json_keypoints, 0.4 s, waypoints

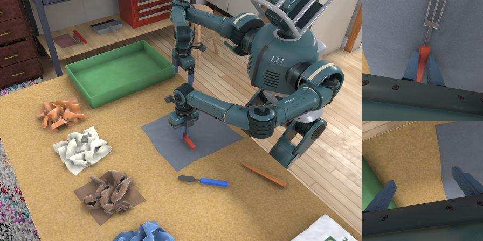R 347 -231 128, 0 0 -100, 0 100 0, 110. L 468 -16 30, -1 0 -100, -100 0 1, 17. Base. Camera 960 788 999, -37 -62 -69, -86 51 1
{"right": {"points": [346.7, -230.8, 247.9, 346.7, -295.8, 127.9, 346.7, -165.8, 127.9]}, "left": {"points": [468.6, -17.0, 149.8, 449.4, -16.5, 29.9, 486.4, -16.5, 29.7]}, "base": [0.0, 0.0, 0.000]}

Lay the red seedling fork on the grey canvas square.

{"left": {"points": [468.3, -15.6, 139.8, 452.3, -16.5, 19.8, 483.5, -16.5, 19.7]}, "base": [-0.9, 0.8, 0.000]}
